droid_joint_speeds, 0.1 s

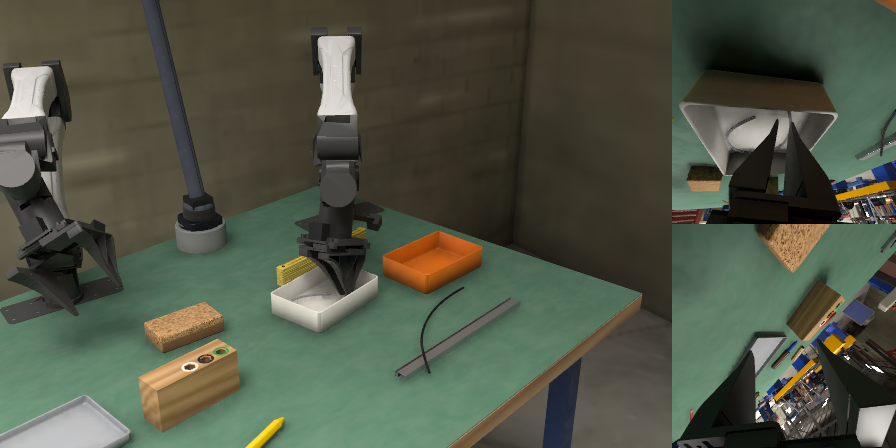R joints -22 -39 143 35 68 21, 297 -312 115, 71 11 -70, 37 78 50, 75. L joints 36 16 109 35 84 -40, 372 85 25, 21 -28 -93, 96 25 14, 14. Camera 1314 -604 649, -75 53 -40, 59 81 -2

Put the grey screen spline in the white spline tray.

[0.00, 0.00, 0.00, 0.00, 0.00, 0.00, 0.00, 0.01, -0.35, -0.28, 0.50, 0.00, 0.05, 0.81]
